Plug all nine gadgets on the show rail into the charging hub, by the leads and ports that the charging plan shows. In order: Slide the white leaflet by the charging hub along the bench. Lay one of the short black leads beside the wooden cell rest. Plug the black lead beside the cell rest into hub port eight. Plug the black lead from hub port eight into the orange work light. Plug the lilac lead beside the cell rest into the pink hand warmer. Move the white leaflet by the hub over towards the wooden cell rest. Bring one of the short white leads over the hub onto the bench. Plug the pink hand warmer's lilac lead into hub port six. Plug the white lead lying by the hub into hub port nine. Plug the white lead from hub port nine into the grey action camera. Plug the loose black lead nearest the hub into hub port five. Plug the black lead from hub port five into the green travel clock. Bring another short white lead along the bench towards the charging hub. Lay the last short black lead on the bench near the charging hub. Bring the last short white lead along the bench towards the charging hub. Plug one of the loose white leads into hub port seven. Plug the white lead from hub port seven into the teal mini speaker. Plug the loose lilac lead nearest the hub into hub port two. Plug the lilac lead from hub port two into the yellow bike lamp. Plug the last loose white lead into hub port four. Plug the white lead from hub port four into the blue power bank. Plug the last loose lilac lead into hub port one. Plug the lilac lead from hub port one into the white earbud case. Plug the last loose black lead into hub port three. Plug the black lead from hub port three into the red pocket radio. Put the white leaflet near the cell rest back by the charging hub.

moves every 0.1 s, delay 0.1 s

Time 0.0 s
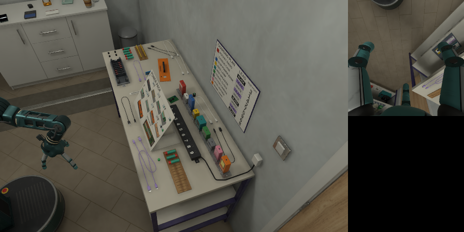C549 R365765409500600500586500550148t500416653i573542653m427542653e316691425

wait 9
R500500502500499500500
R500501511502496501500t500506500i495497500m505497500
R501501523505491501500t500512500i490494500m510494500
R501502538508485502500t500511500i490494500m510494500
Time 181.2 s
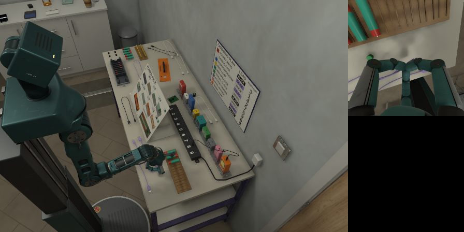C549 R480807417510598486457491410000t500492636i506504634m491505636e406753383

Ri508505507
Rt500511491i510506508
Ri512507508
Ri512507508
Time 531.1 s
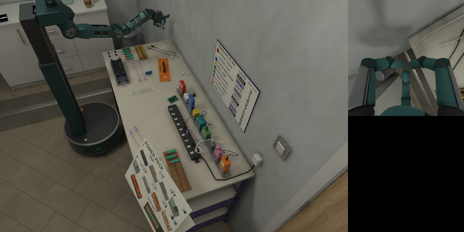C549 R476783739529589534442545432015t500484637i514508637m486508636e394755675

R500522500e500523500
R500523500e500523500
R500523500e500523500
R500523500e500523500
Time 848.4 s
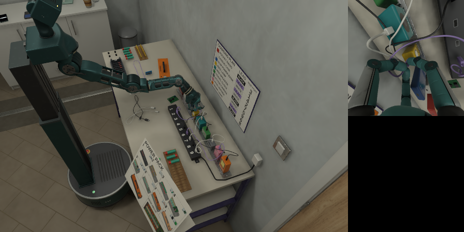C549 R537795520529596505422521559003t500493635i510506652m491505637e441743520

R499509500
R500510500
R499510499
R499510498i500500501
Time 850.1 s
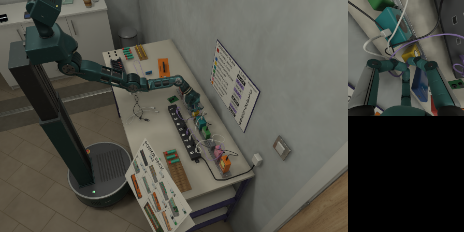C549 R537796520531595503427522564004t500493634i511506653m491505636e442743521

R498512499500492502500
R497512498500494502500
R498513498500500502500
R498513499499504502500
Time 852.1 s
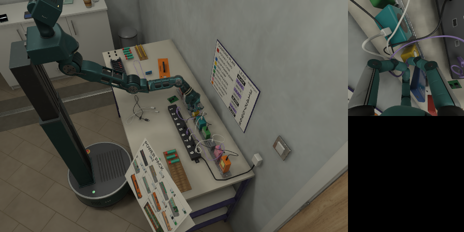C549 R537796520529596504423520561003t500494635i511506653m491505637e441744521

Ri498499499
Ri498499498
hold
Rt500497501i496498486m501499499
R500498500t500490501i504502483m496502499
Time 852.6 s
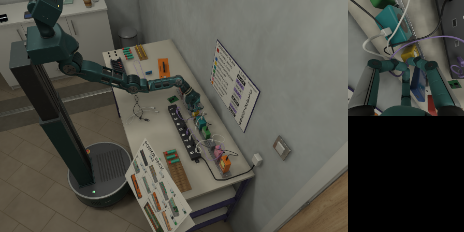C549 R537796520529596504423520561003t500494635i511506652m491505637e441744521

R499500500t500486502i508505479m493504499
Rt500487501i509505490m493504499
Rt500496500i504502500m496502500
R500499500t500501499i500500505
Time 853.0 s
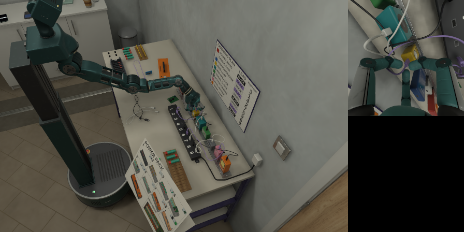C549 R537796520529596504423521561019t500481637i515509631m486508636e441744521

R499497500t500503499m501500500
R498493500t500502500
R496489500
R494481499
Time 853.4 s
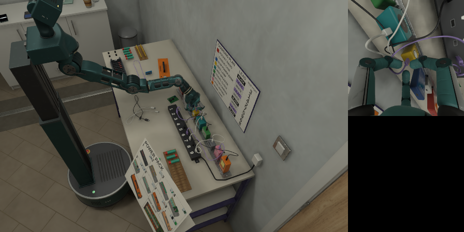C549 R536794520529596504423521561019t500482636i515509636m485509636e440745521

R492474498
R490469498
R490469499
R493480499
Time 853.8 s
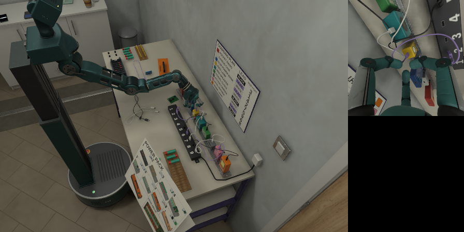C549 R533784519529596504423521561018t500482637i515509636m485509636e439747520

hold
hold
hold
hold
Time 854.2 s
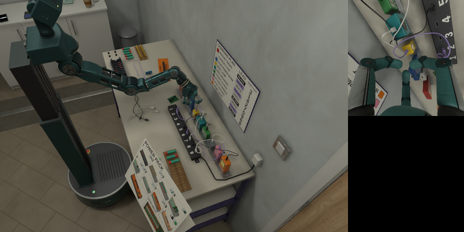C549 R532779519529596504423521560018t500482637i515509636m485509636e439748520

hold
R500498500
R500492500e500491500
R500483500e500482500
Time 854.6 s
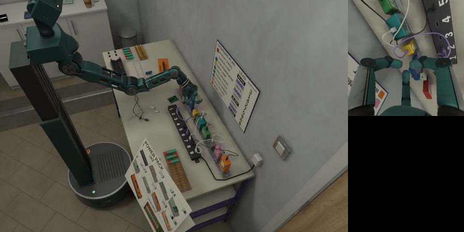C549 R532779519529596504423521561018t500482637i515509636m485509636e439747520

R500476500e500476500
R499473500e501475500
R500471500e501475500
R500475501e501477500
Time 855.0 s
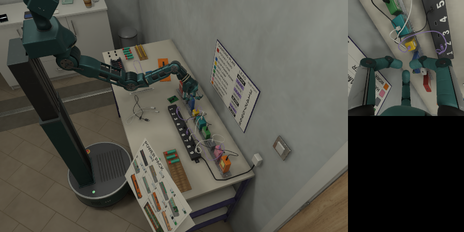C549 R532768519529596504423521561018t500482637i515509636m485509636e439739520

R500478501e500478500
R500482500e499479500
R500488500e499483500
hold
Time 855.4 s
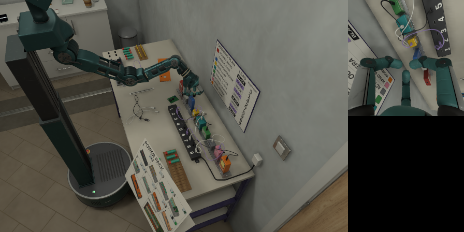C549 R532760519529596504423521561018t500482637i515509636m485509636e439729520

R500500500
hold
hold
hold
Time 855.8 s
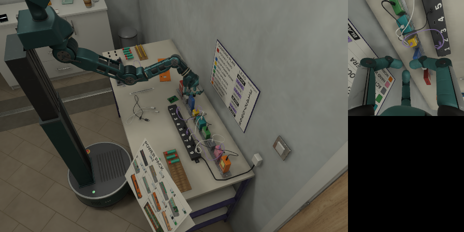C549 R532759519529596504423521561018t500482637i515509636m485509636e439727520

R496504502505505500500t500501499m501499499
R491510504510512501500t500503498i496498498m504498498
R486518507516519502500t500501499i499499499m501499499
R484522510520525502500t500502499i496498498m503498498
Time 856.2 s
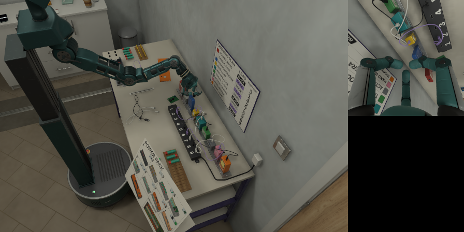C549 R529762520529595510430514570015t500484635i513508635m487508635e438728520

R482526511521528502500t500499501i501501501m499501501
R481525511521528503500i501501502
R481525512520528503500i502501502m498501502
R481524512520529503500
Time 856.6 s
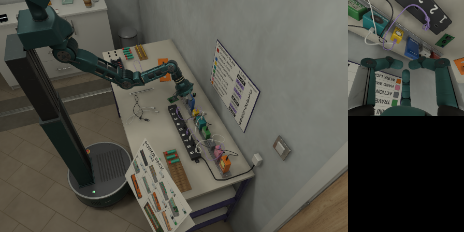C549 R522772525533591526463487592015t500484636i513508636m486508636e433734520

R481524512519530503500
R480524512518530504500
R480523512517530504500
R479522512517531504500
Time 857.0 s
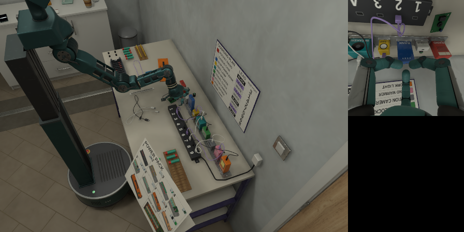C549 R514782531543584533505461592016t500483636i514508636m486508636e427741520

R479522511517531505500
R478521510516531505500
R477520509515531505500
R476520509514532506500
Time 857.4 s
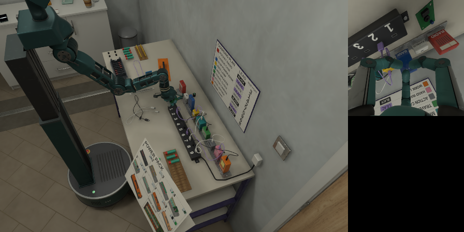C549 R505791535553579530545443569016t500483636i514508636m486508636e420747520

R476518508514532507500
R475517507513532507500
R474516505513532508500
R474514505512532509500
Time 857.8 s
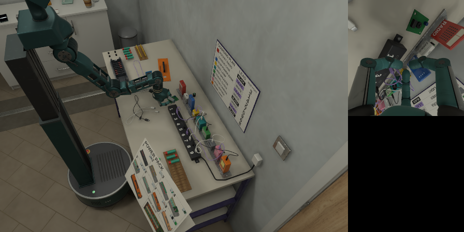C549 R495799538557579520574439529016t500483636i514508636m486508636e412753520

R474513504512533509500
R473512504511533510500
R472510503511532511500
R471508502510532511500
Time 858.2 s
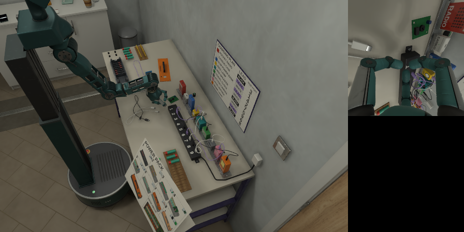C549 R484804540553585507584449481016t500483636i514508636m486508636e405757520

R470507501510532512500
R471505502510532512500
R471503502509532513500
R471503502509531514500
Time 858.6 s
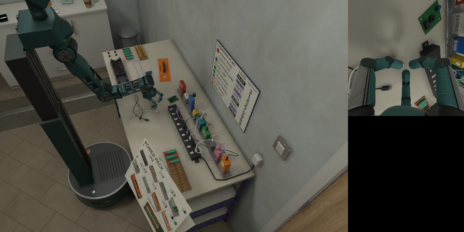C549 R471807541539592498572469438016t500483636i514508636m486508636e398760518

R475502501508527513500
R480501501507522510500
R485500501505516507500
R489500500503511506500
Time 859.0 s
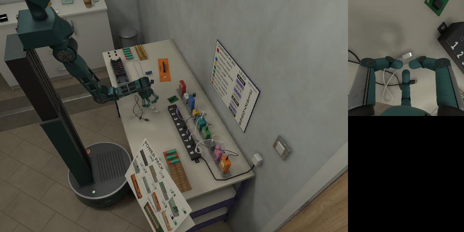C549 R461808541522598497549487414016t500483636i514508636m486508636e393761517

R494499500502506504500
R497500500501503502500
hold
hold
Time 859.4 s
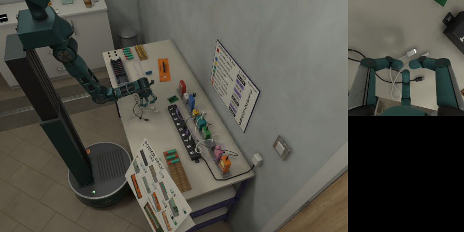C549 R458808541517599498542491409016t500483636i514508636m486508636e392762516

hold
R506513501500504500500
R511525501500508500500
R509527501500507500500
R503521500
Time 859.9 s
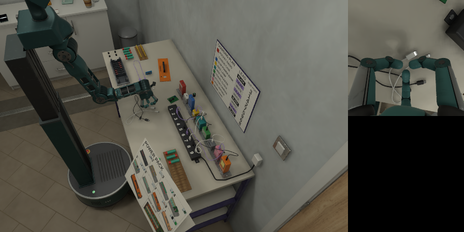C549 R460813542517599497537491407016t500483636i514508636m486508636e392762516

R500514500
R499509500
R500508500
R499510500
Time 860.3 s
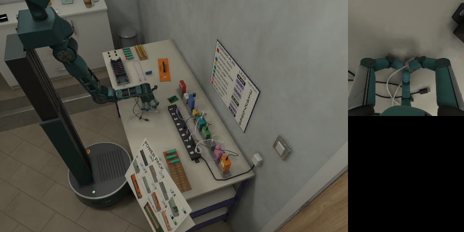C549 R461819542517598497534491406016t500483636i513508635m486508636e392762516

R498509500
Ri502501504
Ri502501506
Ri503502507
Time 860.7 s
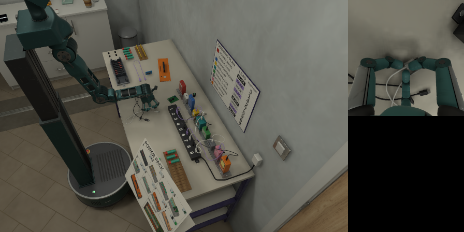C549 R462820542518598497534491406015t500484636i513507633m486508636e392762516

Rt500501500i503502505
Rt500503499i500500502m504498498
Rt500508495i493496497m510494493
R498508500t500513491i486492491m517490486
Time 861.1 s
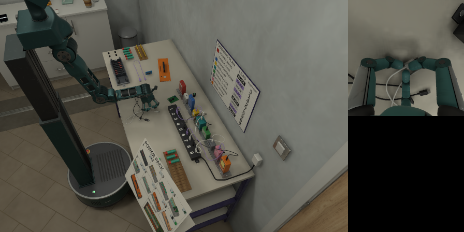C549 R462820542518598497534491406014t500484636i513507633m486508636e392762516

Rt500514490i483490489m519489484
R499506501t500513491i488493492
Rt500512492i489494494
Ri488493493m517490486
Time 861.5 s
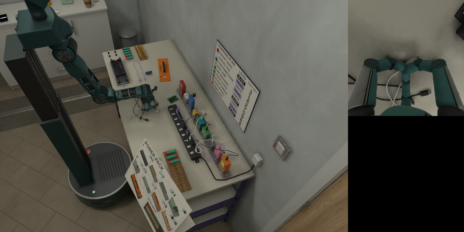C549 R461820541517598497534491406001t500490633i506503628m491505632e392762516

Rt500513491
Rm518490485
R499504501t500514491
R499502501i487493492
R500499501t500514490m519489484
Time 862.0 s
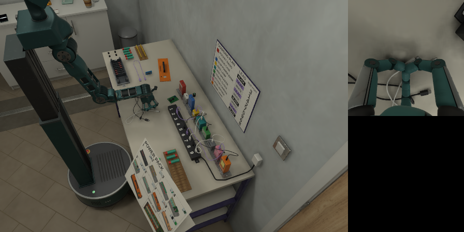C549 R461820541517598497534491406001t500490634i506503629m492505634e392762516

R500497501t500515489i486492490m519489483
R500493501
R499490500
R499485500t500512492i489494492m516491487
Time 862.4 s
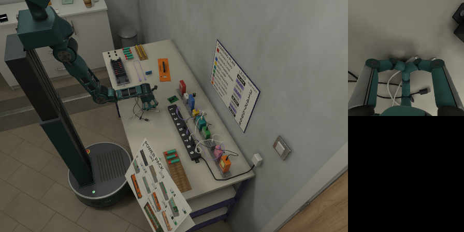C549 R461819542517598497534491406000t500491635i506503632m492505635e392762516

R500481500t500511492i490494492m515491487
R500479500
R500481500t500512492i489494492
R500486500
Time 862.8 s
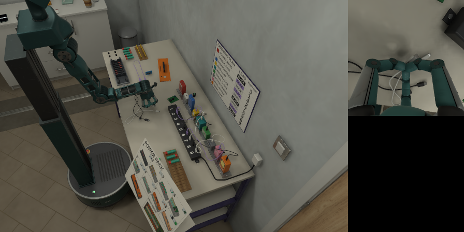C549 R461811542517598497534491406000t500491636i506503633m492505636e393762516

R501491500t500512491
Ri489493491m516491486
hold
R500500500
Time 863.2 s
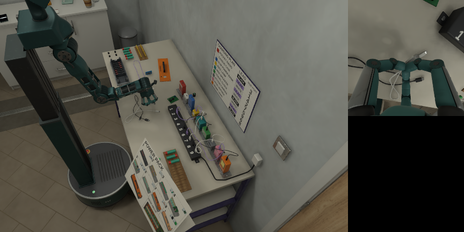C549 R461807542517599497534491406000t500491636i506503633m492505636e393761516

hold
Ri492496501
Ri506503507
Ri507504507
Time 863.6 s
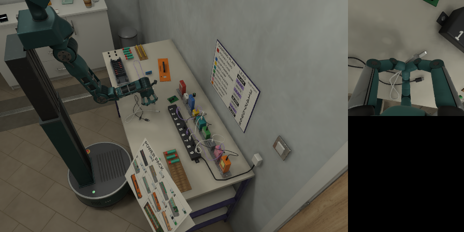C549 R461807542517599497534491406000t500491636i505503634m492505637e393761516

Ri512507509
Rt500512490i514508509
Rt500512490i514508508
Ri512507507
